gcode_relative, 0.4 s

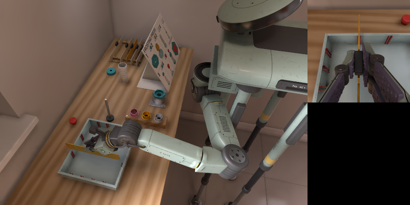R 644 373 133, 75 -1 -66, -2 -100 0, 11. Base. Camera 289 761 910, 16 -65 -74, -97 -24 0

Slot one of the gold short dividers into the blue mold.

G91 G1 X-3.5 Y-1.5 Z-17.7 A0.5 B0.2 C0.8 S0.1
